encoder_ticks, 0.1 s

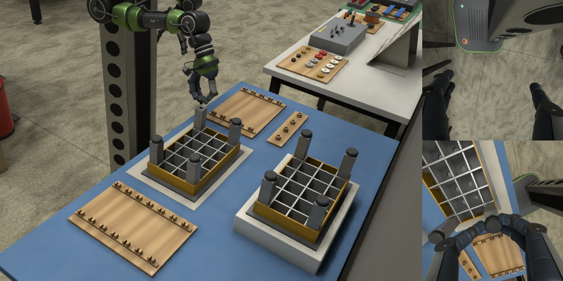R joints 7 -31 132 -12 -65 -161, 318 -270 168, -4 1 -100, -91 41 4, 21, tips 0 -20 144, 12 18 146, -12 19 146. L joints 3 -62 122 -4 -106 -5, -49 223 78, -10 0 -99, -99 5 10, 126, tips 0 75 145, 12 -74 147, -12 -74 147. Torso joints 788. Base. Camera 719 -1307 822, -26 76 -60, 92 39 9
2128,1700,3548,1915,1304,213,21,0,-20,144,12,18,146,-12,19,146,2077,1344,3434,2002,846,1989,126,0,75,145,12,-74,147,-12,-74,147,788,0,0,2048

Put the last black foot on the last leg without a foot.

2137,1702,3540,1923,1307,213,7,0,5,133,12,-4,136,-12,-4,136,2077,1344,3434,2002,846,1989,126,0,75,145,12,-74,147,-12,-74,147,788,0,0,2048
